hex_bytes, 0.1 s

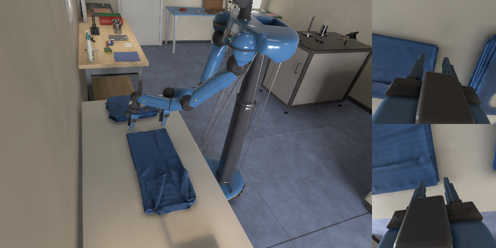R -66 986 1315, -13 99 -9, -34 4 94, 47. L -269 988 1240, -19 98 -8, -33 1 94, 47. Base. Camera 1061, 6 60 80, 99 -10 0

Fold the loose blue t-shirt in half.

7EB80C89C8017E67F87EB7E680089F81F8107FD80E800800800
